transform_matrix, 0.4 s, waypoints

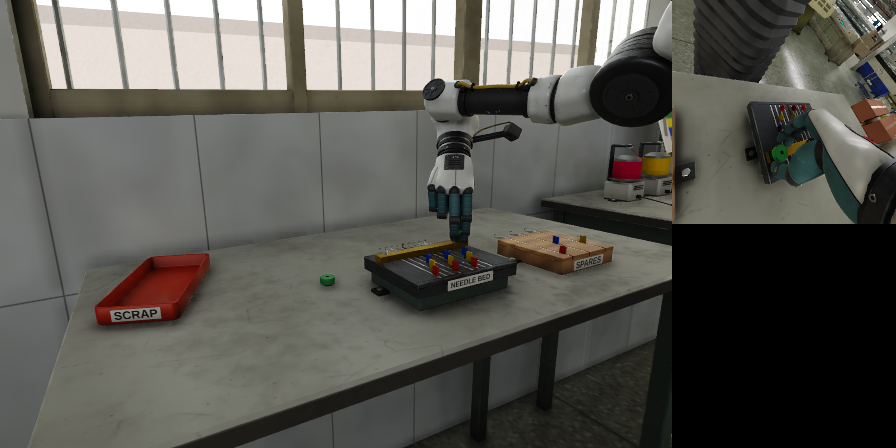R 406 -443 75, 0 0 -100, -21 98 0, 31, tips 15 24 124, 24 70 126, 6 70 125, -10 40 61, -22 39 55. Base. Camera 247 289 267, 48 -85 -23, -87 -48 -4
matrix: -0.979 -0.206 0.001 0.406 -0.206 0.979 0.000 -0.443 -0.001 0.000 -1.000 0.075; gripper: 0.031; thumb: 0.015 0.024 0.124; index: 0.024 0.070 0.126; middle: 0.006 0.070 0.125; ring: -0.010 0.040 0.061; little: -0.022 0.039 0.055
base: 0.000 0.000 0.000

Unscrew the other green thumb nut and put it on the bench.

matrix: -1.000 -0.021 -0.001 0.407 -0.021 1.000 0.002 -0.445 0.001 0.002 -1.000 0.073; ring: -0.010 0.040 0.064; little: -0.021 0.039 0.057
